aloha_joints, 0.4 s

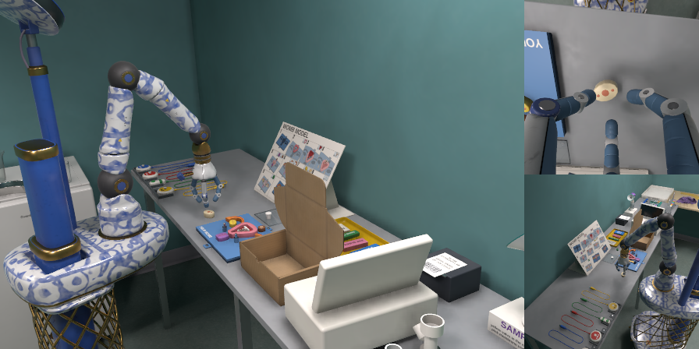R joints 7 7 -5 133 2 39 -62, 369 -61 951, 1 0 -100, 66 75 1, 47, tips 0 -32 147, 27 15 146, -27 16 147. Torso joints 539. Base. Camera -632 -1475 1657, 63 70 -34, 73 -68 -5
[0.116, 0.126, -0.087, 2.327, 0.027, 0.679, -1.076, 0.33, 0.000, -0.032, 0.147, 0.027, 0.015, 0.146, -0.027, 0.016, 0.147, 0.539, 0.000, 0.000, 0.000]

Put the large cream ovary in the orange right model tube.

[0.129, 0.144, -0.101, 2.340, 0.025, 0.653, -1.062, 0.33, 0.000, -0.031, 0.147, 0.027, 0.015, 0.146, -0.027, 0.016, 0.147, 0.539, 0.000, 0.000, 0.000]
